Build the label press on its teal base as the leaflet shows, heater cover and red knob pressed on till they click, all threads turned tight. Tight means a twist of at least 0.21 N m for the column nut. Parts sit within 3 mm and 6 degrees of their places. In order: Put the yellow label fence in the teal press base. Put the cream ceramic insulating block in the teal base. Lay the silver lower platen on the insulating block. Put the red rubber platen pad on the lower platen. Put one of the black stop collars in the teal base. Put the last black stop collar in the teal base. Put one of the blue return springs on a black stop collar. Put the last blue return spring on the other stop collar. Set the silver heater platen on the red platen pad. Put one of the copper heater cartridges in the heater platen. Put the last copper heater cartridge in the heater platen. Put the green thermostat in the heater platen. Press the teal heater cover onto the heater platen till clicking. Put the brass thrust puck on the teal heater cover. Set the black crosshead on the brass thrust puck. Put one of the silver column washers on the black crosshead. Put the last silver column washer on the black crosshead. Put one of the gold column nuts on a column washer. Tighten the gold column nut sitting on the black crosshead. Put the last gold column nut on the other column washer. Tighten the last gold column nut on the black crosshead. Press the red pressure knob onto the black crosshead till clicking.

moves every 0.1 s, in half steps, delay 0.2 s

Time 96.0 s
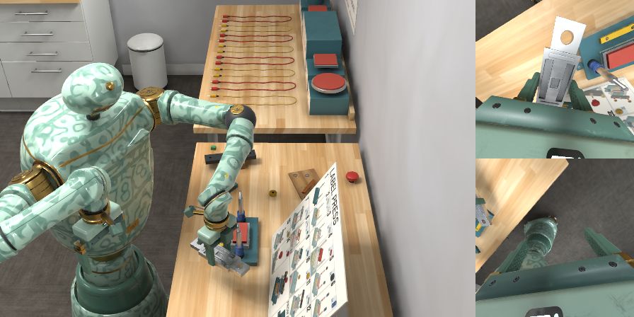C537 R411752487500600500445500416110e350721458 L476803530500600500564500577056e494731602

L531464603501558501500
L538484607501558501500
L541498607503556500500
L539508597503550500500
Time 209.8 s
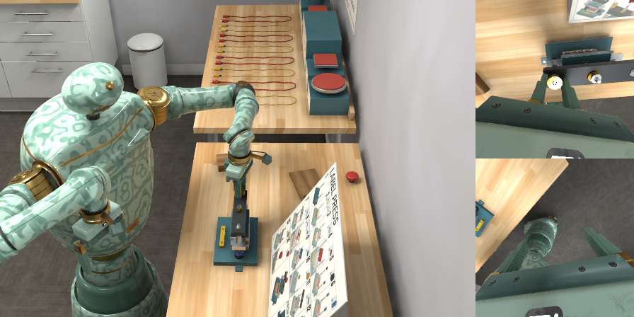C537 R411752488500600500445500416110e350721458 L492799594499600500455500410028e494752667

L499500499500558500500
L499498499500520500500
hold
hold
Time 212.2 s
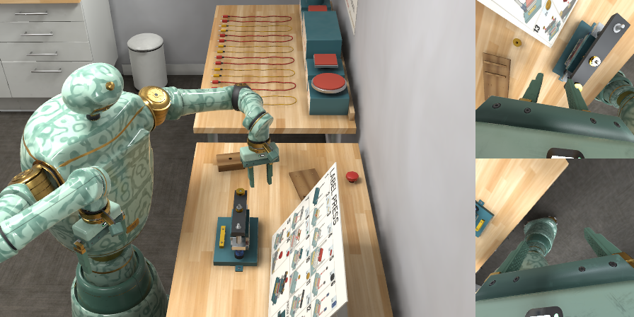C537 R411752488500600500445500416110e350721458 L511790593503599486404499472045e493755669

L579582498477466487500
L572588492479466484500e477556501
L564584488479468484500e480556493
L557572484484472485500
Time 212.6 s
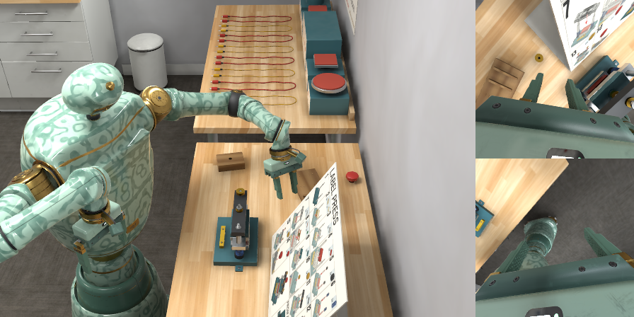C537 R411752488500600500445500416110e350721458 L532804593515595471415498448045e489764672

L545556486488478487500
L529538488491486489500
L517520493494492495500
L505508497497496497500
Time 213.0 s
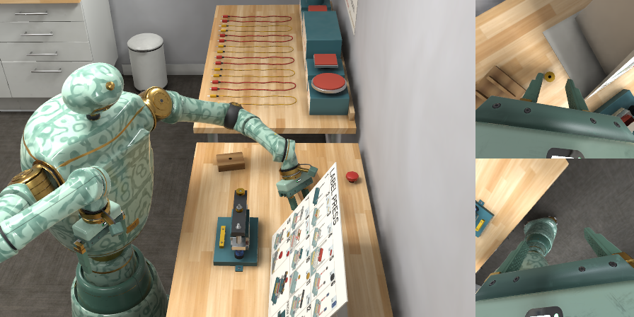C537 R411752488500600500445500416110e350721458 L544820591531589466427499431045e485774669

L500502500
hold
hold
L500514500
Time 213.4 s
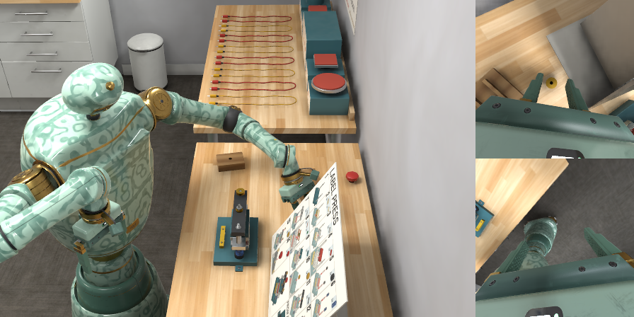C537 R411752488500600500445500416110e350721458 L546823590534587465430499429045e485776668

L501530501501498499500
L499542501
L499542501
L500532500
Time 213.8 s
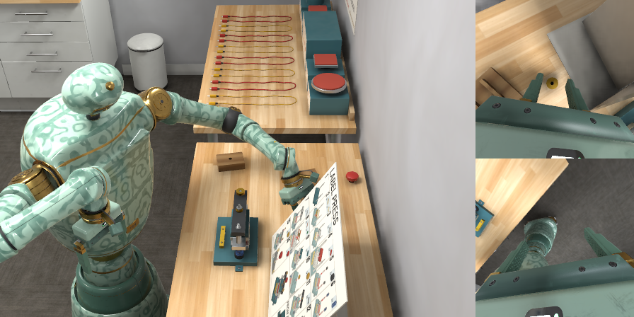C537 R411752488500600500445500416110e350721458 L546827590535587465430499428045e484778668

L499522501
hold
hold
hold
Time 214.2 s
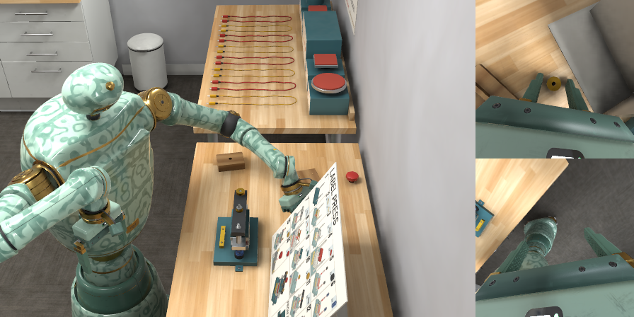C537 R411752488500600500445500416110e350721458 L546834590535587466430499428045e483780667

L500500500500500500460
L500500500500500500460
L500498500500500500467
hold
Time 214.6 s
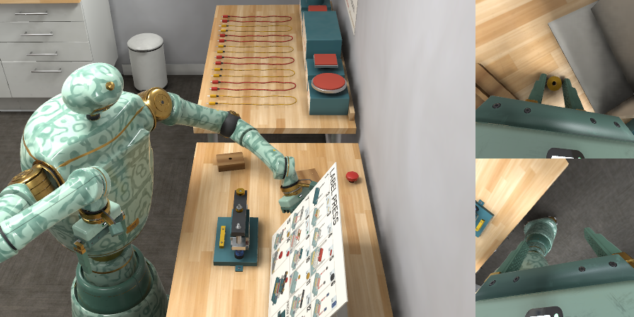C537 R411752488500600500445500416110e350721458 L546835590535587466430500428026e483781667

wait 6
L499482501
L496462502500502500500
L476446506500510500500
L454434512500520500500
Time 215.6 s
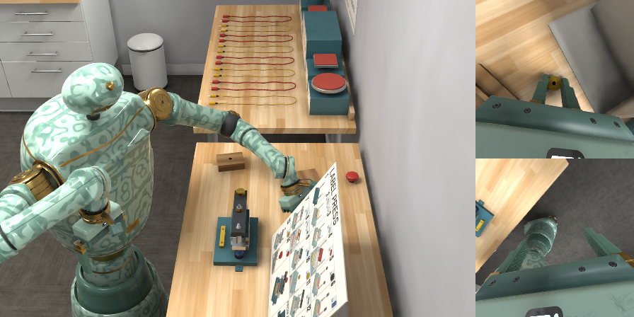C537 R411752488499600500445500416110e350721458 L546833591535587466431500428025e483780667

L433426512501528501500
L417418506501534501500
L416414489501536501500
L423414469500536503500
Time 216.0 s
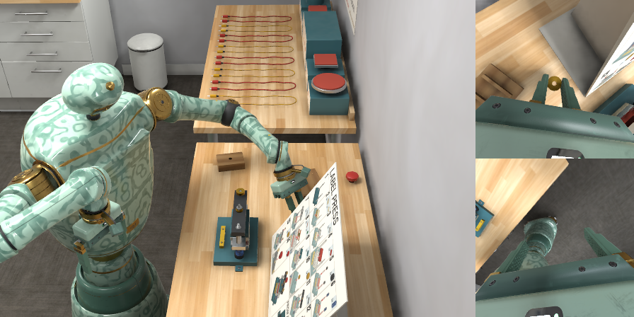C537 R411752488499600500445500416110e350721458 L538819592531587461422500438025e483772675

L429416450500534503500
L433422434501534501500
L432434423500532500500
L429446415499524501500
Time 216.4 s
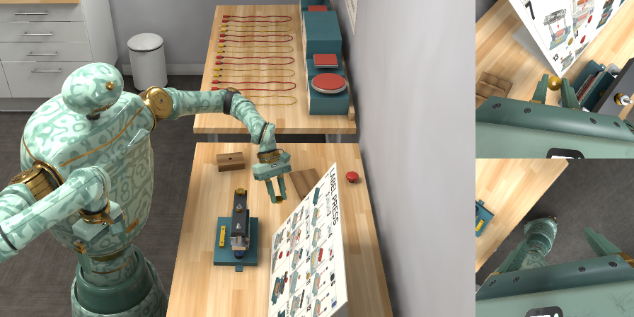C537 R411752488499600500445500416110e350721458 L521800586520587455408500460025e485764678

L423462412499514501500
L419480417
L423498431
L432510447500500500500
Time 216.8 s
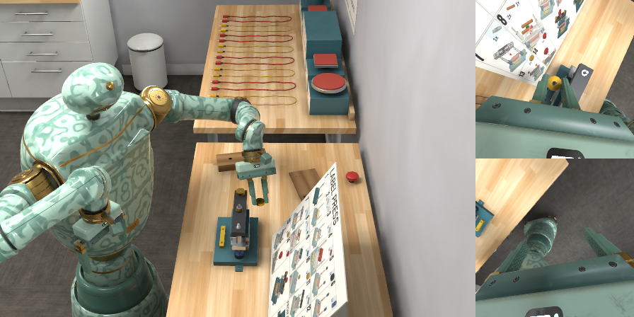C537 R411752488499600500445500416110e350721458 L505788568511587452403499477025e493765662

L456520468
L481524488
L494516497e493520499
hold
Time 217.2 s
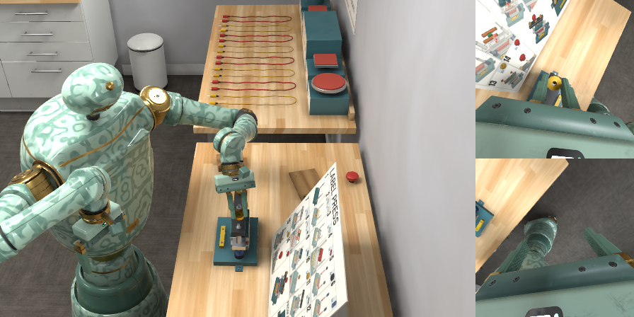C537 R411752488499600500445500416110e350721458 L491790556511587452403500477025e496768649

hold
L500504503
L500508503
L499512501
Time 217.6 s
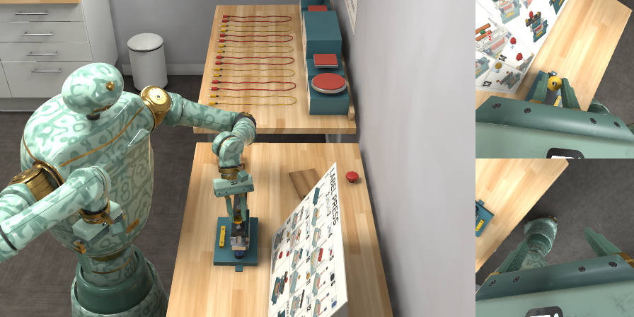C537 R411752488500600500445500416110e350721458 L491792555511587452403499477025e495770648

L499514501
L499514501
L500514500
L499510501
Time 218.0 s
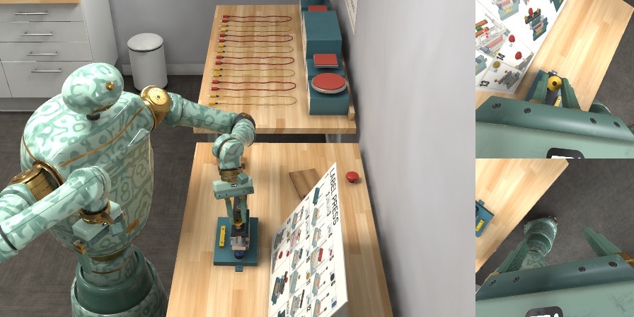C537 R411752488500600500445500416110e350721458 L491795555511587452403499477025e494772649

L499502501
hold
hold
L499500501500500500513
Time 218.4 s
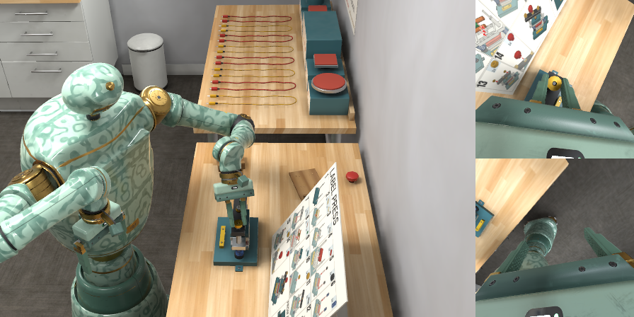C537 R411752488500600500445500416110e350721458 L491797555511587452403500477025e493773650

hold
hold
hold
L500500500510494504500
L499500501527486508500
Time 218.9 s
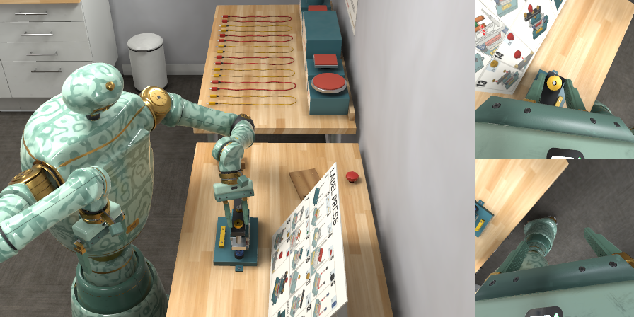C537 R411752488499600500445500416110e350721458 L491797556511587452403499477038e493773650

L499498501540480512500
L500500503545476513500
L500502506543476515500
L499502507542478516500
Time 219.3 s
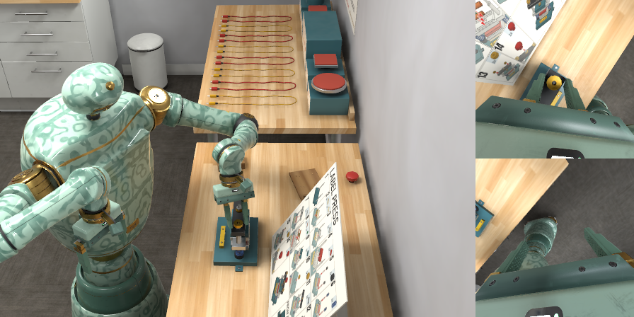C537 R411752488499600500445500416110e350721458 L490797556509595469405499468038e497767641

L497500506532458515500
L497498503513424509500
L499498501501402501500
L501498501497394500500
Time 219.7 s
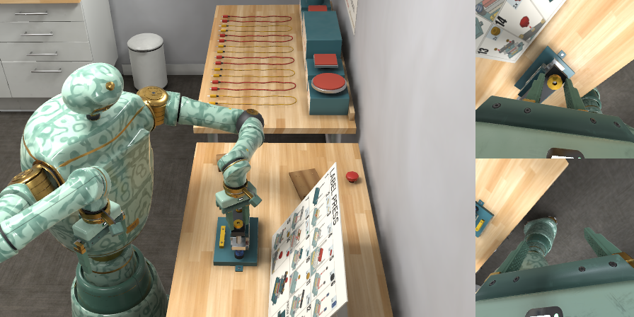C537 R411752488499600500445500416110e350721458 L490798556501600499415500447038e501754628

L500498500497392500500
L500500500499390501500
L500500500500394500500e501476501
L499498501499392499500
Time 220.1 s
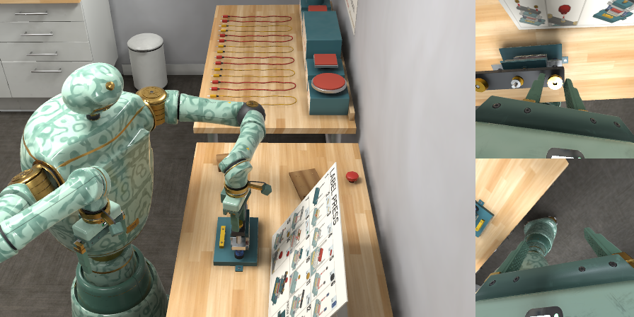C537 R411752488499600500445500416110e350721458 L490797556500600500477500403038e502746628

L499498501499394499500
L500498500499394501500
L500498500499392501500
L499500501499392499500
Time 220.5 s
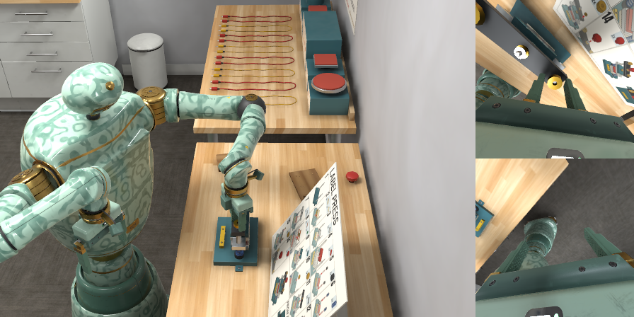C537 R411752488499600500445500416110e350721458 L490797556501600500555499417038e502740629

L499500501499394499500
L500498500499394501500
L500498500499394501500
L499498501497394500500
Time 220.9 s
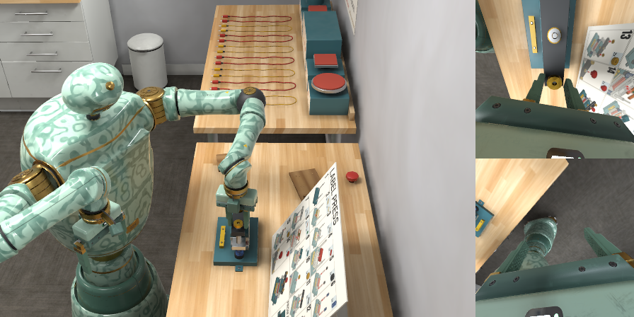C537 R411752488499600500445500416110e350721458 L490798556502600500599498484038e502734628

L499498501497394500500
L499498501500394500500
L499498501500392500500
L499498501497394500500
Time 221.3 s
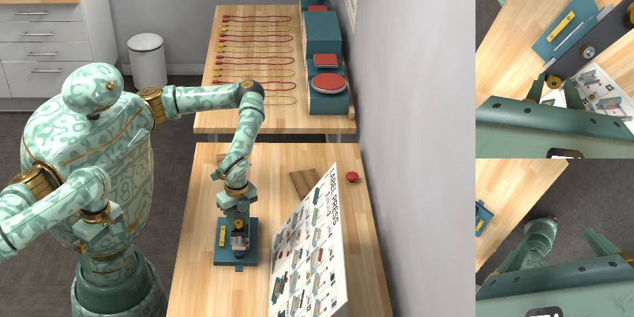C537 R411752488499600500445500416110e350721458 L490797556501600499580499561038e501727628

L499500501497394500500
L499500501499394501500
L500498500499418501500
L500498500500460500500
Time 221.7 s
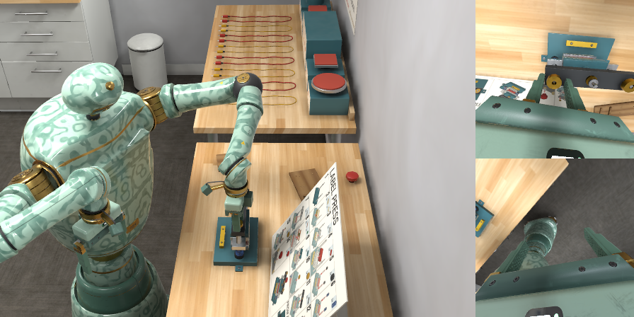C537 R411752488499600500445500416110e350721458 L490797556502600500509500600038e499720626

hold
hold
L499500501499516501462
L497500500500534503500
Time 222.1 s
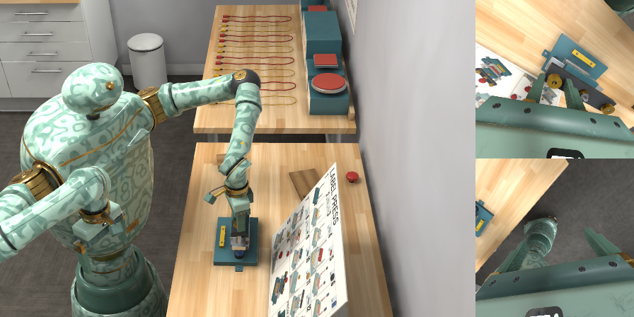C537 R411752488499600500445500416110e350721458 L490797556501600500472500596038e498716625

L499500499500564503500
L499500501500594503500
L499500501500608500500
L499500501500608500500
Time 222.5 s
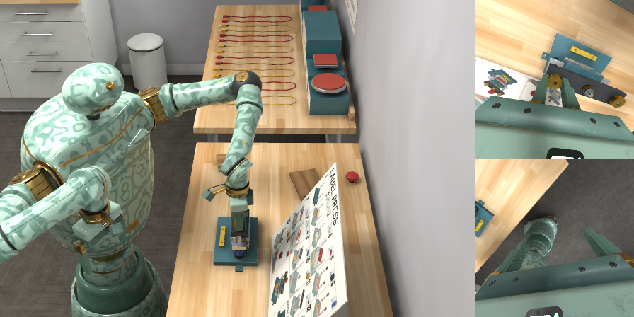C537 R411752488499600500445500416110e350721458 L490797556500600500499500600025e499719626

L499500501500608500500
L499500501500608500500
L500500503500608500500
L500500503500610500500
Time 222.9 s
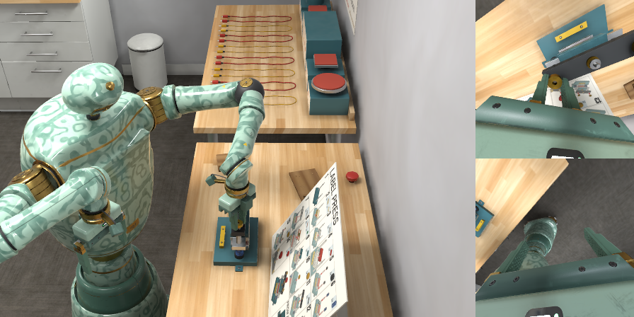C537 R411752488500600500445500416110e350721458 L490797556500600500573500569025e501726627

L500500503500608500500
L500500503500608500500
L500500503501610499500
L500500503501608499500
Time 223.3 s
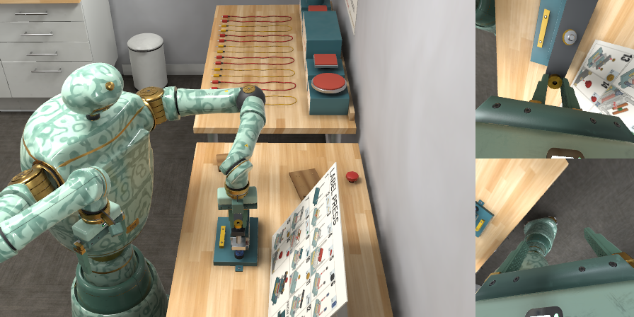C537 R411752487500600500445500416110e350721458 L490798556500600500600500493025e502733628

L501500501500606500500
L501500501500608500500e500538500
L501500501500610500500
L501500501500608500500
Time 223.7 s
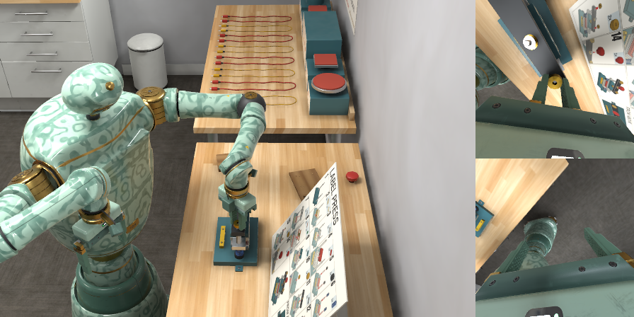C537 R411752488500600500445500416110e350721458 L490798556499600500563500422025e502740628

L501500501500606500500
L500500500500608500500
L500500500499610499500
L500500500499608499500
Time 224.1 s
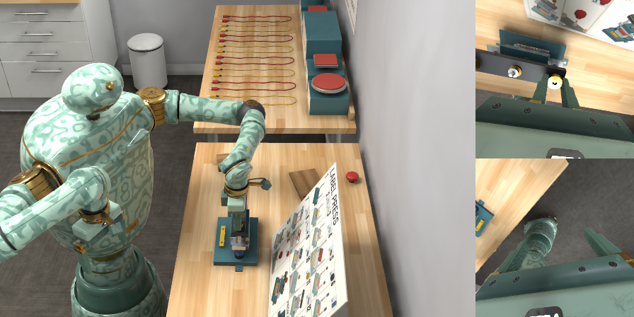C537 R411752488500600500445500416110e350721458 L490798556499600500485500401025e501747628

L500500500500608500500
L500500500500610500500e493538496
L500500500500608500500
L500500500500608500500
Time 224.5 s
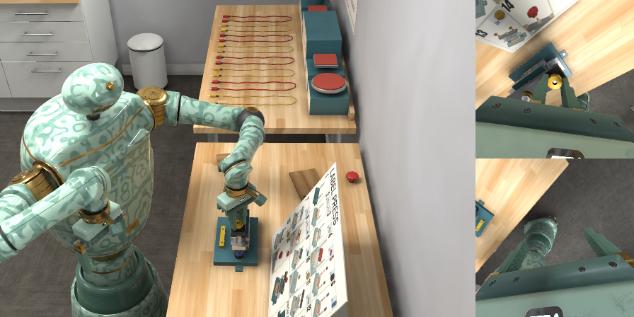C537 R411752488500600500445500416110e350721458 L490798557499600500416500445025e501754628

L500500500500608500500
L499500499500606500500
L497500500500608500500e487538491
L497500500500602500500
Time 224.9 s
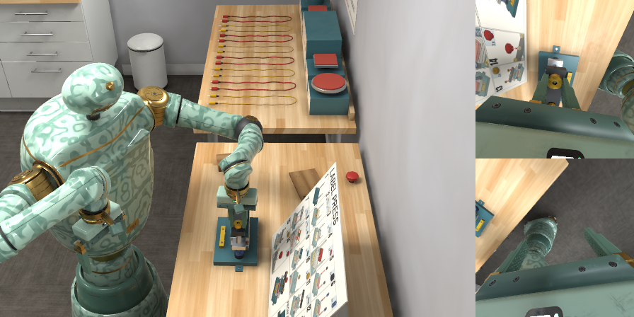C537 R411752488500600500445500416110e350721458 L490798557499600500403499524025e499761627

L497500500499562501500
L497500500499522501500
hold
L497500500500500500500
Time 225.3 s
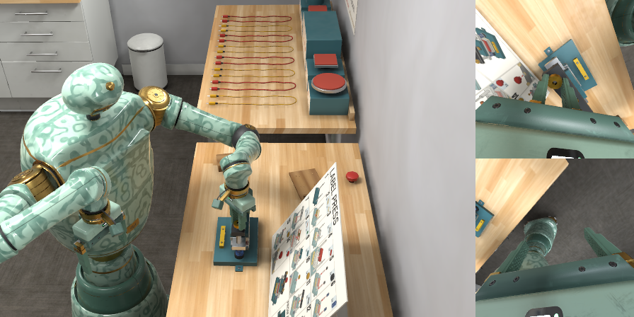C537 R411752488500600500445500416110e350721458 L490798557499600500440499580025e496767625

L497500500500498500513
L497500500500486500500
L499498501500468500500
L500496500500436500500
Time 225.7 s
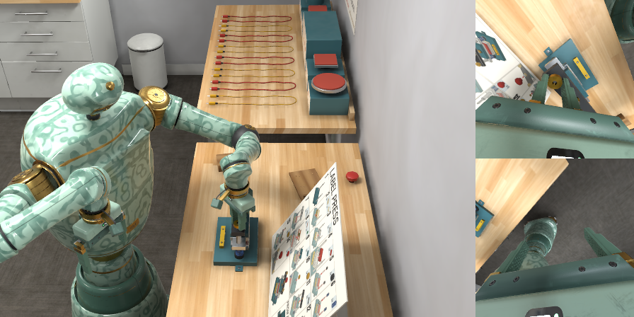C537 R411752488499600500445500416110e350721458 L490798557499600500440499580037e496767625

L500498500499408501500
L500498500497394500500e509474511
L500498500499392499500
L500498500499390499500
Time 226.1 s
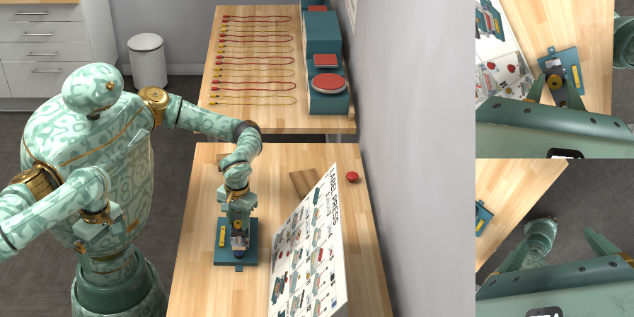C537 R411752488500600500445500416110e350721458 L490798557499600500411499545038e498763626

L499498501497392500500
L499500501499392501500
L500500500499392501500e506474503
L500498500497392500500
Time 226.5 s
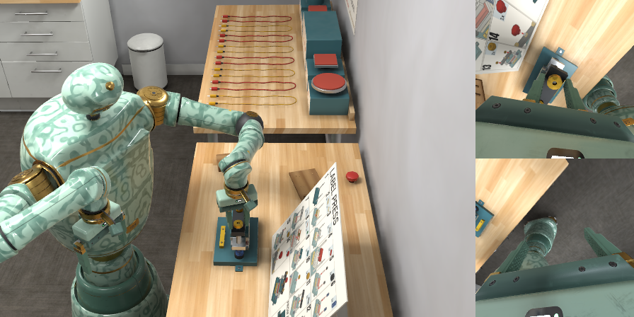C537 R411752488500600500445500416110e350721458 L490798556500600499406500465038e500756628

L500498500499392499500
L500498500500394500500
L499498501499394501500
L499498501499392501500
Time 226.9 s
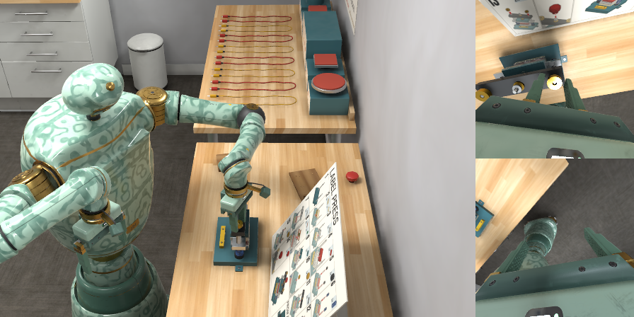C537 R411752488499600500445500416110e350721458 L490798556501600499463499407038e501749629

L500498500500390500500
L500498500500392500500e500476497
L499498501497392500500
L500500503497392500500
